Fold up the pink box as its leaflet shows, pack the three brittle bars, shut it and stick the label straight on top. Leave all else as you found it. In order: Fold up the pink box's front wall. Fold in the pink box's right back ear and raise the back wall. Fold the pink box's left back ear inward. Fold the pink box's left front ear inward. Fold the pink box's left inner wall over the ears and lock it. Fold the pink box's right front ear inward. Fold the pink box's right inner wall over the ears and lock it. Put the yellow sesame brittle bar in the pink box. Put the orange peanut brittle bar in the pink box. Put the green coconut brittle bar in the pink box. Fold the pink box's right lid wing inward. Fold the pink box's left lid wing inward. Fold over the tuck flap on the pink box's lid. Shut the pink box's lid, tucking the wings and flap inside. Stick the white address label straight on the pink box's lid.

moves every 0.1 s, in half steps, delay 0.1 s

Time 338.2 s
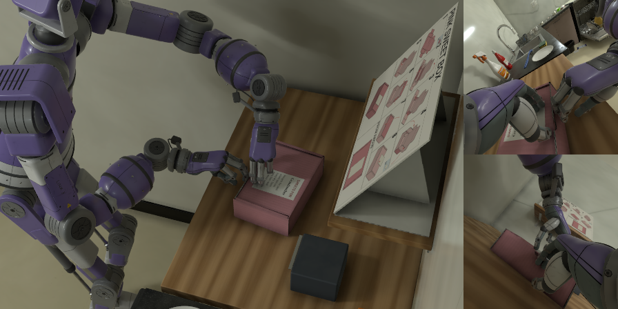C548 R491858558569571485570430485028t515526624i524568625m506568626r490540566e391841510 L505849555501600499512501599043t515482624i524423625m506425625r490460566e463797634

R457438444502494513500t500486500i500513500m500513500e473484435 L501444525499494499500t500506500i500495500m500492500
R472440433501494517500e492476427 L506438552496488499500m500502499
R486440433502492518500e506472426 L510438577493480499500m500505499
R486440433504492520500e507466425 L511442594492476500500
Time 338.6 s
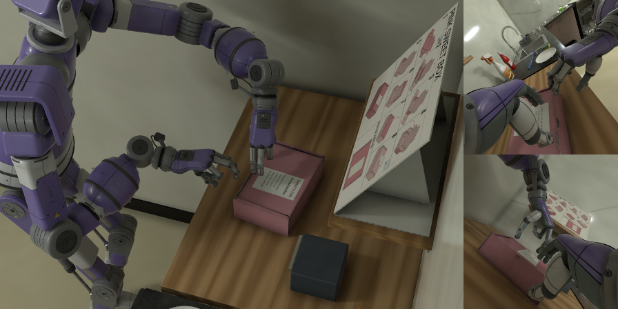C548 R482845545562578489577437488061t515509624i524585625m506585626r490540566e386837494 L506837562501600498506502600063t515492624i524414625m506412626r490460566e462792646

R476440429501492520500e504456419 L509446599492476500500m500502500
R474450440499494516500e500458429 L509448593490476499500
R485474467500496508500e500476462 L508452589490476499500
L508460573493482499500
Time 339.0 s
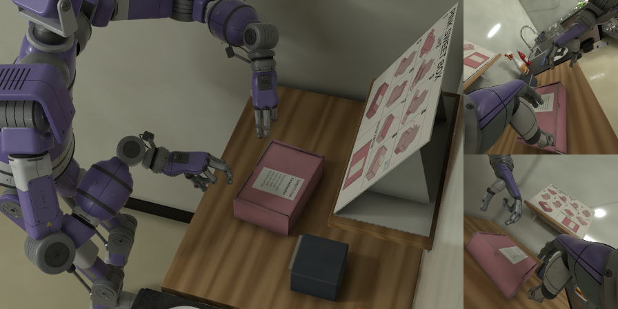C548 R477834532552585493585447492062t515508624i524585625m506585626r490540566e386829480 L508826582503600491488509599062t515492624i524414625m507414625r490460566e453788664

L506474546497490500500
L502490518500496500500
hold
hold
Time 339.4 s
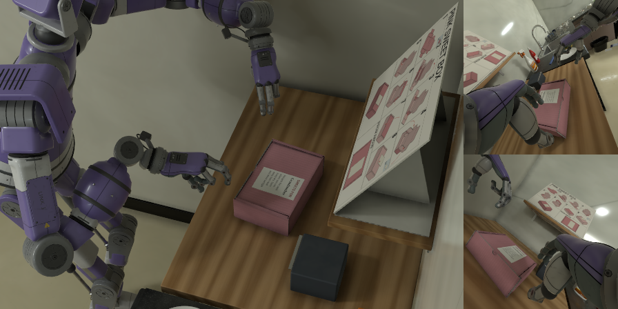C548 R477833532552585494585448492062t515508624i524585625m506585626r490540566e386829480 L509821590505599489481512598062t515492624i524414625m507415625r490460566e451786668

hold
hold
hold
hold
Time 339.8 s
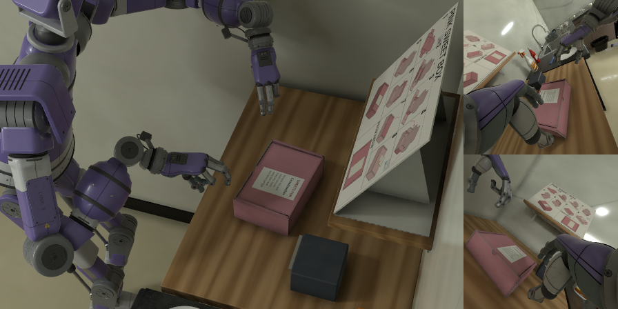C548 R477833532552585494585448492062t515508624i524585625m506585626r490540566e386829480 L509821590505599489481512598062t515492624i524414625m507415625r490460566e451786668

hold
hold
hold
hold
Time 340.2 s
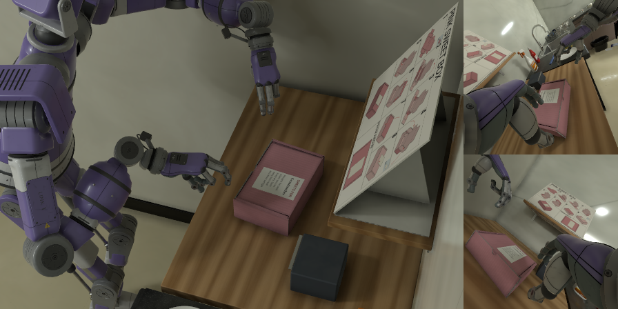C548 R477833532552585494585448492062t515508624i524585625m506585626r490540566e386829480 L509821590505599489481511598062t515492624i524414625m507415625r490460566e451786668

done
